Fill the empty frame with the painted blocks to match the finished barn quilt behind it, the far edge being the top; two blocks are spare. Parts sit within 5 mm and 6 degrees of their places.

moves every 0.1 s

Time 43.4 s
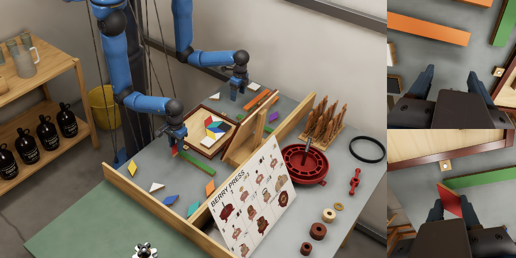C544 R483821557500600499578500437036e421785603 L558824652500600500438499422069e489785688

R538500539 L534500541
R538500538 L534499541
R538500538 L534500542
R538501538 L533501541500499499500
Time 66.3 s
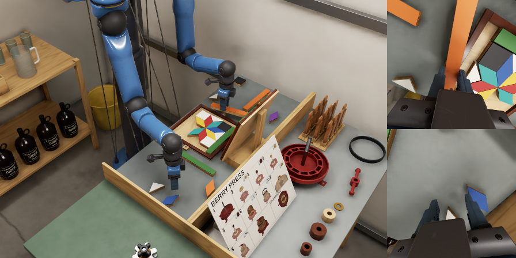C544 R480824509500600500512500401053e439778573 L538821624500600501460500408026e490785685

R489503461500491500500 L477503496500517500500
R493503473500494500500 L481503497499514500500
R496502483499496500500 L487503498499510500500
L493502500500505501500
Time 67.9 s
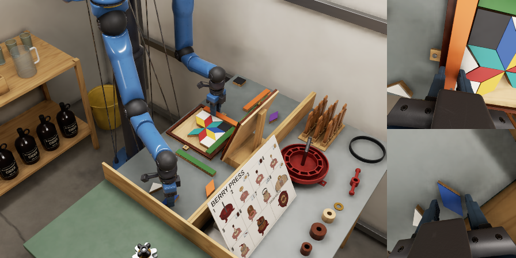C544 R476831492500600500524500403053e440773564 L527828621500600500437500422026e488785689

hold
R500502500
R501500500500500501460 L499505500500500500510
R501500500500500501460 L499505500500500500509
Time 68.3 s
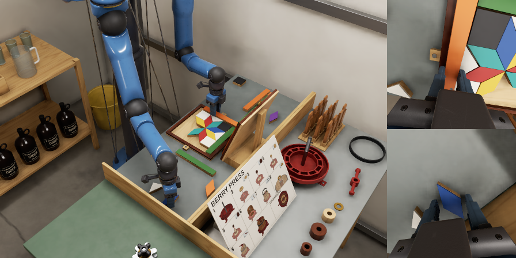C544 R476832493500600500524500403053e440773564 L527828621501600501437501422026e488785689

R500500500500500500460
R500500500
R500500499500500500460 L500503500499500501500
R500499500500500500490
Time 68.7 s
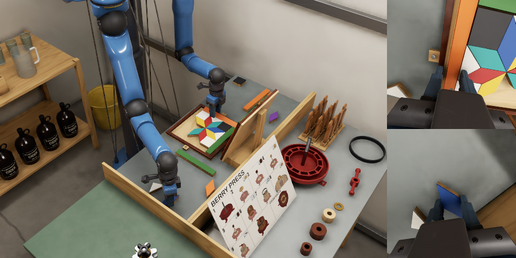C544 R476832492500600500524500403036e440773564 L527829621500600500437500422035e487785689

R500497500500500500490 L500498500
R500489500500500500490 L499493500
R501480502500501500500 L500487501
R503478514500504500500 L502490504
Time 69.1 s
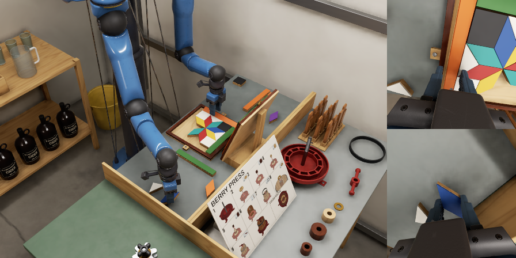C544 R476826493500600500523500403036e440773564 L527826621500600500437500422035e487785689

R506481528500507500500 L505494509500500500534
R509486541500509500500 L510496519
R511491550501511500500 L515496528
R512496553501513500500 L518497535
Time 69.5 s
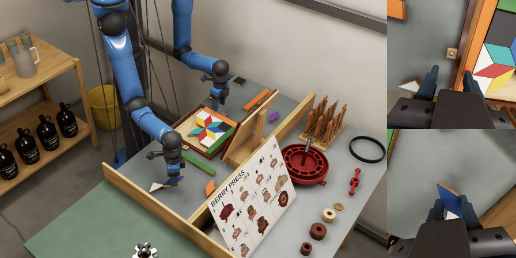C544 R481821512500600500508500400036e438779576 L532824631500600499437499422058e485785692

R513499553501513500500 L520499538501499500500
R512501552501513500500 L521500539
R512501552500513500500 L522500540
R512501552500513500500 L522500540500499499500
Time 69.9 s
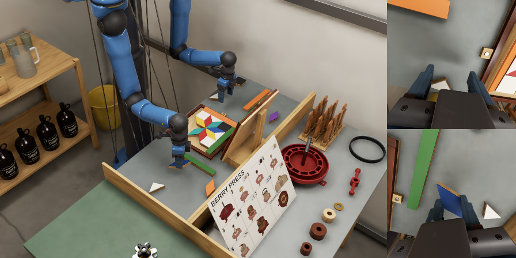C544 R486821535500600499487499401036e433783590 L541824648499600500438499422069e480785694

R512501552501513499500 L522500540
R512500553501513499500 L522500541
R512500553501513500500 L522500540501499500500
R512501553501513500500 L522500540
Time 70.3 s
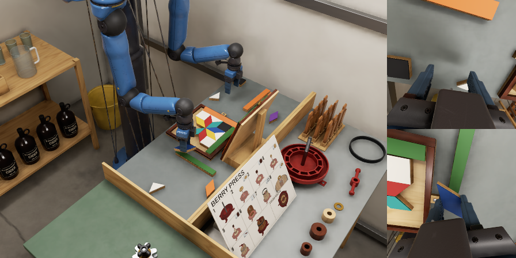C544 R491821559500600499468499405036e427785599 L551824666499600499439499421069e478784692

R513501552501512500500 L523500540
R513500552501512500500 L522500540501499499500
R512500553501513500500 L522500540
R512501553501513499500 L520501536
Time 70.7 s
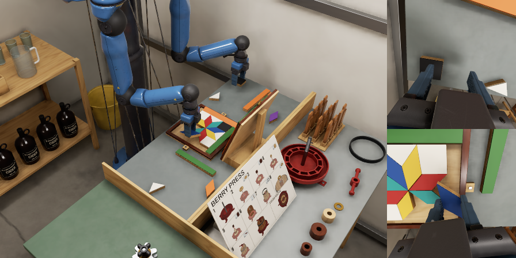C544 R496821579500600499452499412036e424785603 L559824682500600499440499420069e482785688

R511502551501513499500 L517503530
R510504546501511500500 L512503522501499500500
R508506538501509500500 L508502513
R505504521 L503501506
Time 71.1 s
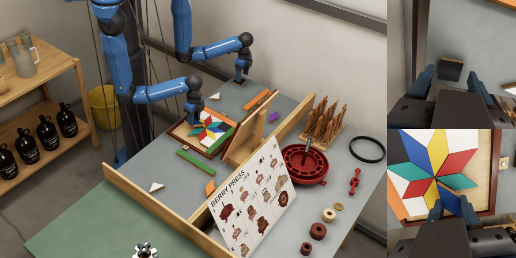C544 R500822599500600500438500422036e423785604 L565825692500600500440500420069e487785688

R502501506 L501500501
hold
R500500500500500500500
hold
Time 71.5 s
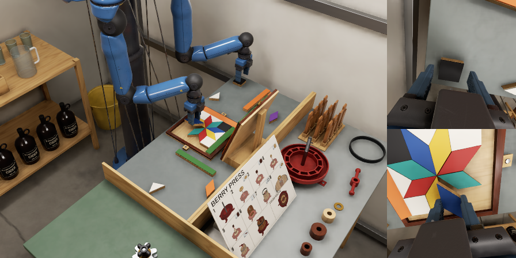C544 R501823601500600500437500422036e424785604 L565825692500600500440500420069e488785688

R500501500 L500501500
R500504500 L500504500
R500508499 L500508500
R501511499 L500510500
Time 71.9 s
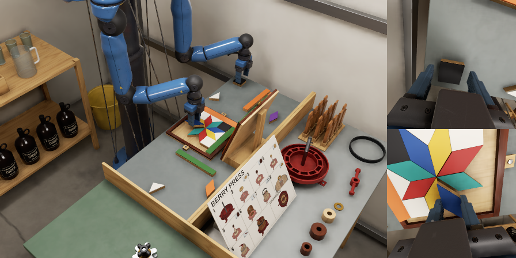C544 R501825601500600500437500422036e423785604 L565828692500600500440500420069e487785688

R503512499 L499511500
R504509499 L499511500
R503506499 L500510500
R502503500 L500506500
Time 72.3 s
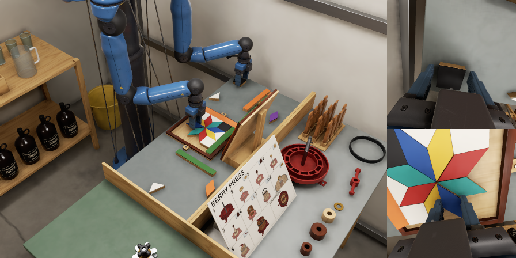C544 R502829600500600500437500422036e424785604 L565832692500600500440500420069e486785688

hold
hold
R500499500499501500510 L500500500500500500460
R500500500499501500509 L500500500500500500460
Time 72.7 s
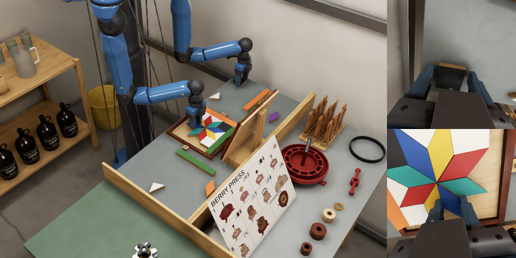C544 R502829600500600499437500423036e424785604 L565833692500600500440500420069e486785688

R500500500500500500500 L500500500500500500460
L500499500500500500460
L500500500500500500490
L500500500500500500490
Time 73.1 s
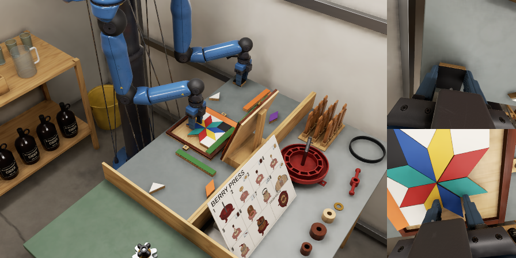C544 R502829600500600499437500423045e424785604 L565833692500600500440500420052e486785688

R500498500 L500498500500500500490
R500493500 L500489500
R499488499 L499480498
R497490495500498500500 L493479491
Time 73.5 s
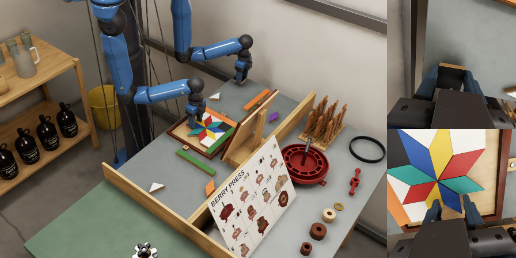C544 R502826600500600499437500423045e424785604 L565828692500600500440500420052e487785688

R495494489500495500508 L486481481500501500500
R490496479500492500500 L477485469
R485495470500489500500 L471489460
R482497462500485500500 L468495456
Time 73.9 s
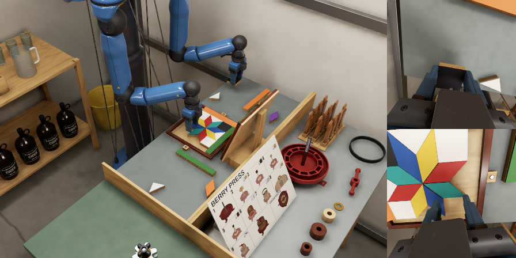C544 R497824589500600500449500414052e422785604 L554821676500600501440501420052e480785689

R480499458500483500500 L467499455
R479500456500483500500 L468500455499501501500
R479500456499483500500 L468500456
R480500455499482501500 L468501455
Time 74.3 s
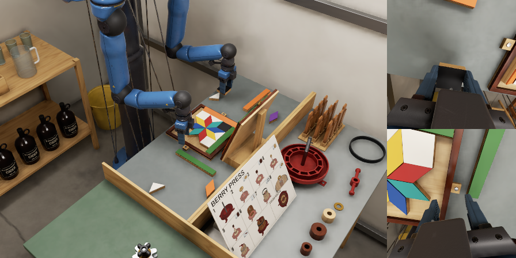C544 R488824570501600500474501404053e419785605 L540821657500600501439501421052e474784696

R479500455499482501500 L468501455
R479500455499483500500 L468500455499501500500
R480500455499483500500 L468500455
R479500455499482501500 L468500454
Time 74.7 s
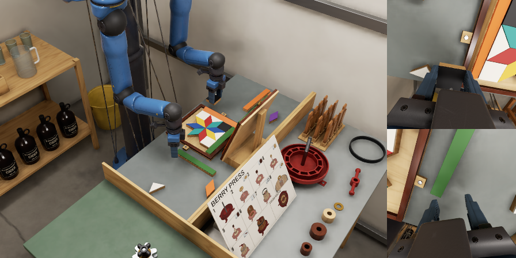C544 R480824552501600500497501400053e421785603 L527821640501600501438501421052e479784699

R479500455499482501500 L468500454
R480500454499483500500 L468500454
R480500454499483500500 L468501454499501501500
R479500455499482501500 L467500454
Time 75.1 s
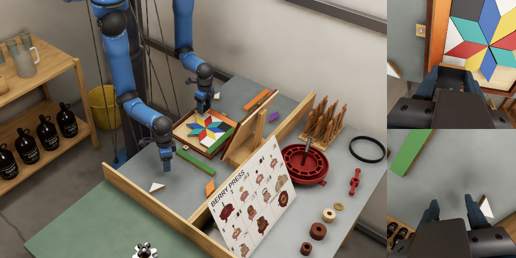C544 R470824532501600500524500403053e426785596 L513821620501600501438501422052e487785692

R479500456500483501500 L467500455
R481501460500484500500 L468501455
R484502466499486500500 L469501455
R489503476499491500500 L474503462500501501500
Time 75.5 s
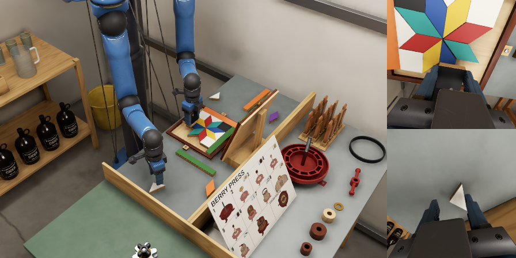C544 R462825515501600501547500412053e429783586 L498822600501600500438501422052e489784676

R494502486499495500500 L481505472
R498501494 L490503484
R500500499 L497500495
L500500500499500500500
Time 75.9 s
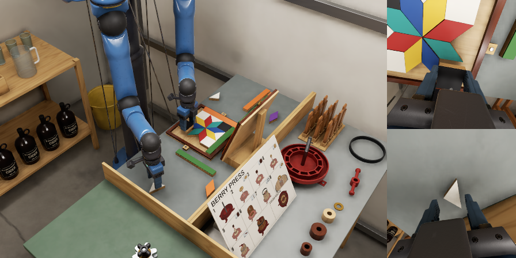C544 R460826511501600500551500414053e429782583 L493823592500600500437500422052e489783670

L500500501
R500500500
R500504500 L500504500
R500508500 L501509501
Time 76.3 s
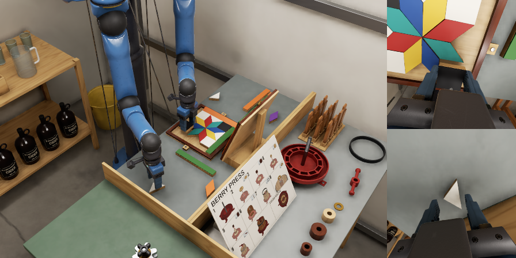C544 R460827511501600500551500414053e429782583 L493824593500600500437500422052e489783670

R500509501500499501500 L501511501
R500509501 L501511500
R500510500500500500500 L501509500
R500510500 L501506500
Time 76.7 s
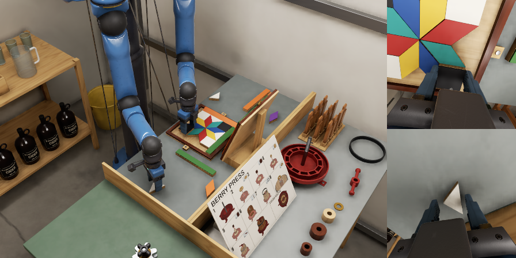C544 R460831511500600500551500414053e429782584 L494828593500600500437500422052e489784671

R500506500 L501503500
hold
hold
R500500500500500500460 L500499500500499500510
R500500500500500500460 L500499500500499500509
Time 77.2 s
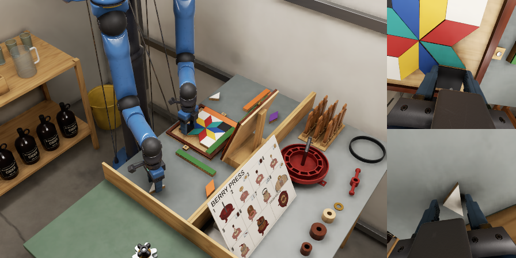C544 R460832511500600500551500414053e429782584 L494829593500600500437500422052e489784671

R500499500500500500460
hold
hold
R500500500500500500460 L500500500
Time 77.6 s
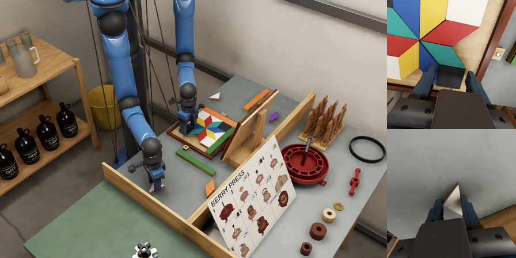C544 R460832511500600500551500414036e429782584 L494829593500600500438500422061e489784671

R500500500500500500490
R500500500500500500490
R500498500500500500490 L500499500
R500489500 L500493500
R500481501 L500487501
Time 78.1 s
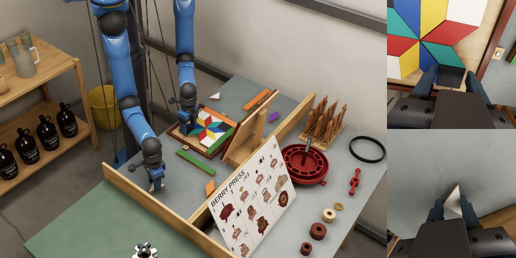C544 R460830511500600500551500414036e429782584 L494828593500600500438500422061e489784671

R503482506500503500500 L504489508500496500500
R507486513500506500500 L509493517500490500492
R513487524500511500500 L514495526500485500500
R518487533500516500500 L516497531500483500500
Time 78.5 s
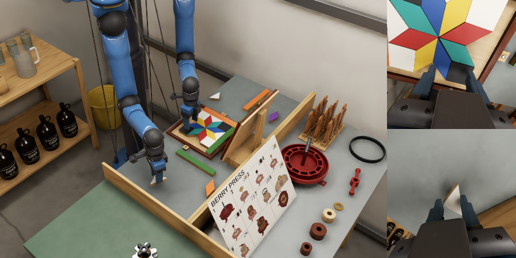C544 R464823517500600499542500409036e429783587 L498824599500600500449500414061e489784677

R520491537501518500500 L517499533500482500500
R521497538501518500500 L518500533500481500500
R521500537500518499500 L518500532500481500500
R521500537500518499500 L517500532501481500500
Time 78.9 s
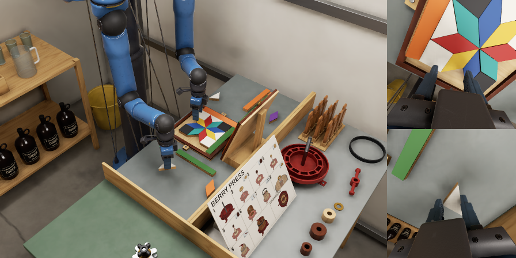C544 R473821533500600499516499401036e427784595 L506824614500600499475499403053e488785689

R521500537501518500500 L517500532501481499500
R521500537501518500500 L517500532500481499500
R521500537501518499500 L518500532500481500500
R521500536501518499500 L518500532501482500500
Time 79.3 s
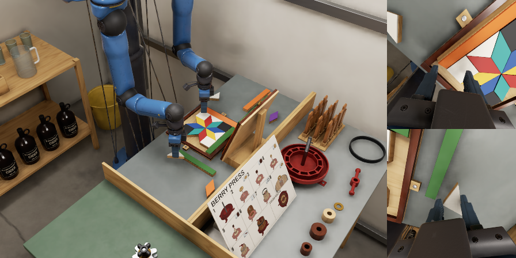C544 R482821550500600500488500401036e425785600 L513824628500600499505499400053e483784700

R521500536501518500500 L517500532501482500500
R522500537500519500500 L517500531500481499500
R522500537500519499500 L518499531500481499500
R522500536501518499500 L518500532501481500500
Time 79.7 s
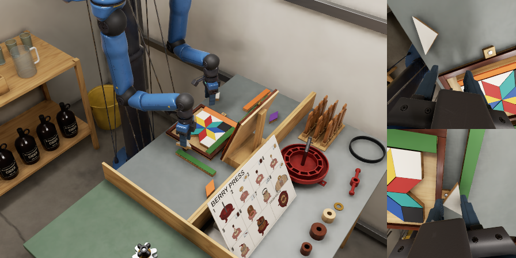C544 R491821564500600499464499407036e424785602 L520824640500600500530500405053e475782705

R523501535501518500500 L517501533501481500500
R523503534501517500500 L517502531500482500500
R517504525500513499500 L515503526500485499500
R510504515500508499500 L511504520501489499500
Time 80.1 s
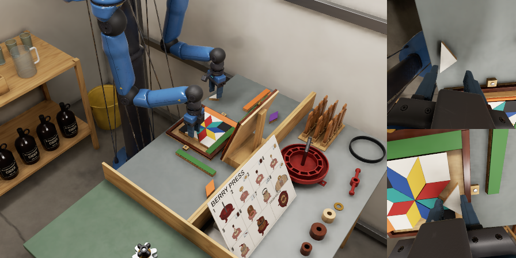C544 R501822580500600499440499420036e427785602 L529825656500600499557500418053e467781704

R505502506501504500500 L505502511501494500500
hold
hold
L501500500
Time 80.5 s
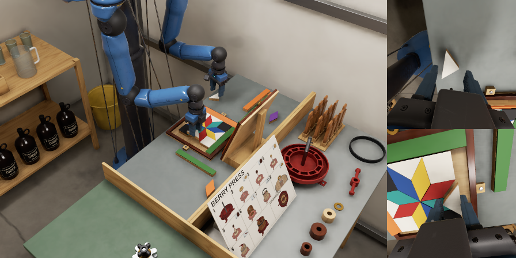C544 R502823582500600500437500422036e428785602 L530825658500600500562500421053e466781704

hold
R500500501 L500501500
R500504500 L499504500
R500508499499500500500 L499508500
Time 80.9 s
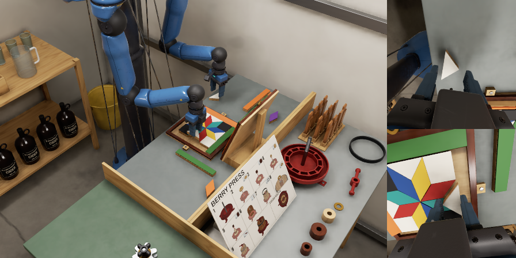C544 R502823582500600500437500422036e428785602 L530826658500600500562500421053e466781704

R501510500 L500509500
R501512501 L500510500
R501510502 L500510500
R501506502 L500510500
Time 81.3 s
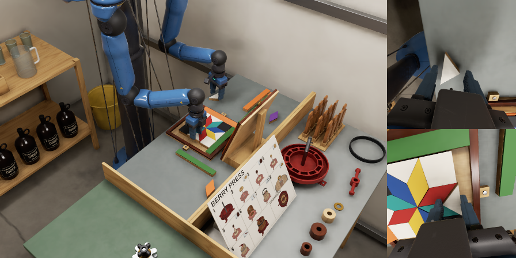C544 R503828582500600499437499422036e427785603 L530831658500600500562500421053e465781704

R501503501 L500506500
L500502500
hold
R500499500500500499510 L500500500500500500460
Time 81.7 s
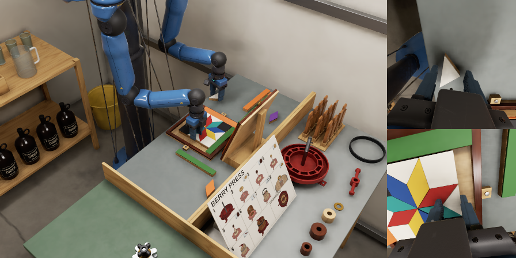C544 R503829582500600499437500422036e427785603 L530832658500600500562500421053e465781704

R500499500500500500509 L500500500500500500460
L500499500500500500460
R500500500500500500500
L500500500500500500460
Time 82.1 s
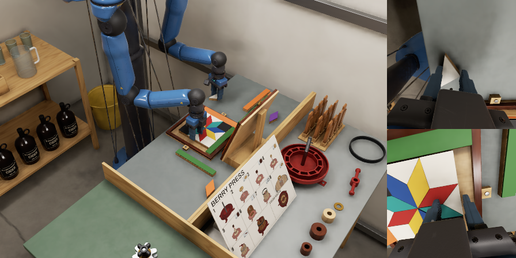C544 R503829582500600499437500422045e427785603 L530832658500600500562500421036e465781704

L500500500500500500490
R500498500 L500498500500500500490
R500493500 L500489500500500500490
R500488500 L499480498
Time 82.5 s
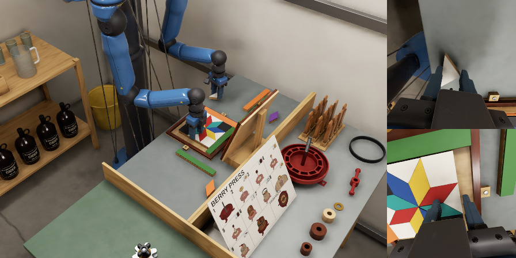C544 R503827582500600499437500422045e427785603 L530829658500600500562500421036e465781704

R499490497 L495480491500499500500
R498494491 L489484483500497500500
R495496483 L482487471500496500500
R494496476 L476489460500495500500
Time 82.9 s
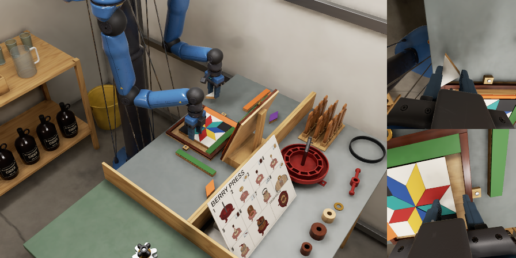C544 R501824577500600500437500422045e428785602 L524822648501600501565500424036e470782706

R493497470 L473493455500494500500
R491499466 L472498454499494501500
R490500465 L472500454499494501500
R491501466500500500500 L472500454499494501500
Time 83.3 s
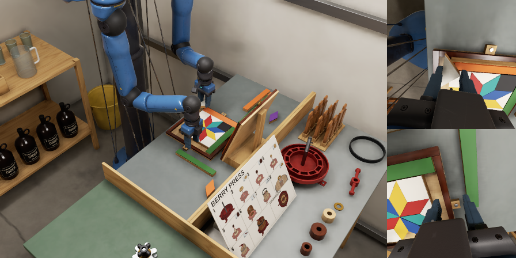C544 R498824562500600500437500422045e429785600 L512821628501600500572500431036e482784701

R492502468 L472501454499494501500
R493503473 L473502456500494501500
R495502482 L478504464500496500500
R498502489 L485505474499497500500
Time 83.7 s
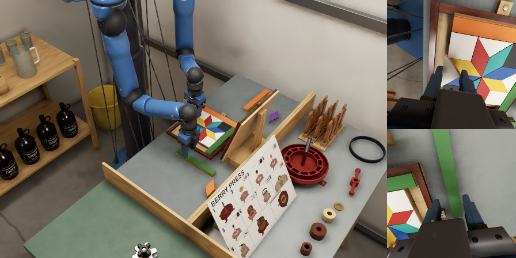C544 R495825552500600500437500422045e431784597 L502822612501600501576500435036e488785688

R499501495 L493503487
L498501497
L500500500
hold
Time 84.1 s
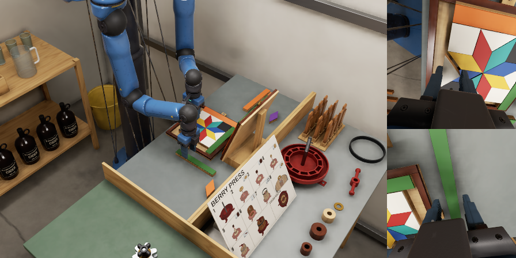C544 R495825551500600500437500422045e431784596 L500823609500600500577500437036e488785685

hold
hold
hold
L501499499
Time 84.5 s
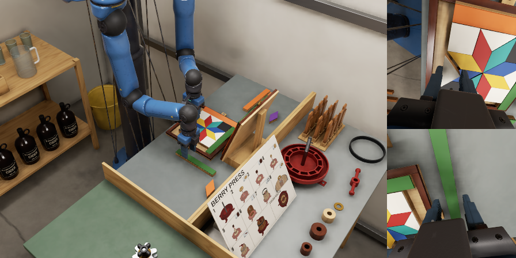C544 R495825551500600500437500422045e431784596 L500823609500600500577500437036e488785685

hold
L500500500
hold
hold
R500504500 L499504501
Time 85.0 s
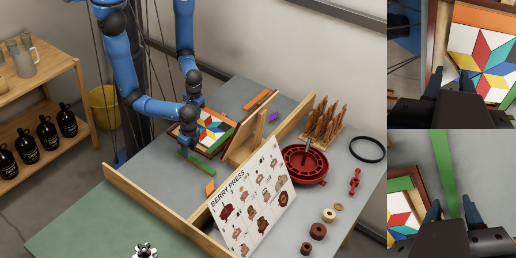C544 R495826551500600500437500422045e431784596 L500823609500600500577500437036e489785685

R500508500 L499509502
R500510500 L500511501
R500510500 L501512499
R500510500 L502510498
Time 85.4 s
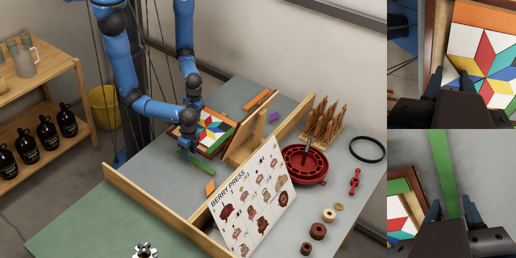C544 R495830551500600500437500422045e431784597 L500828609500600500577500437036e488785686

R500510500 L502506498
R500506501
L500500500
hold
